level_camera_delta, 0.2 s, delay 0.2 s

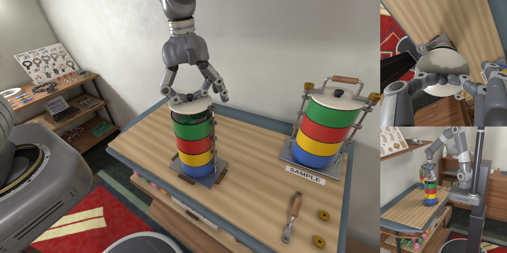R -28 264 462, 0 100 0, 95 0 30, 16, tips 0 -22 157, 30 95 176, 0 17 160, -30 94 176. Base. Camera 582, -7 62 78, 99 11 0

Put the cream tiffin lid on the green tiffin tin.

R500508499502500497485t500508497i500500500m500486492r500500500 B500500500
